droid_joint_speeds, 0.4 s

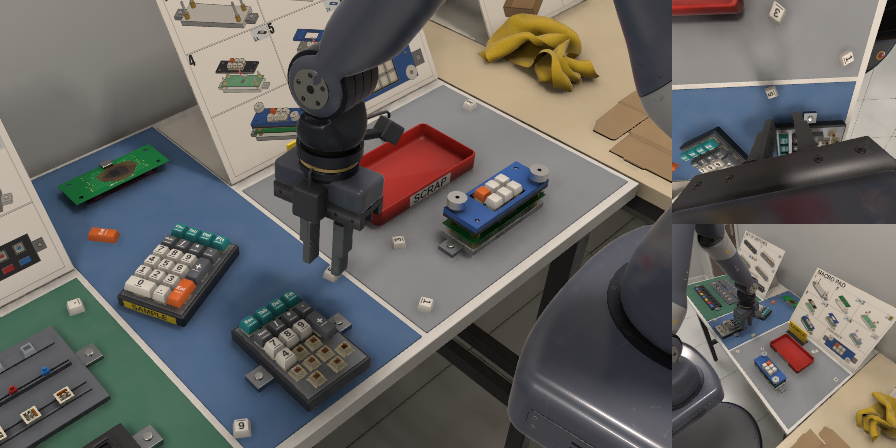R joints -16 42 105 11 33 -91, 421 126 862, -3 10 -99, -99 -14 1, 28. Torso joints 539. Base. Camera -10 604 1477, 49 -57 -66, -76 -65 0

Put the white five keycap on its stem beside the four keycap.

[0.13, 0.14, -0.04, 0.10, -0.08, -0.31, 0.75, 0.000, 0.000, 0.000, 0.000]
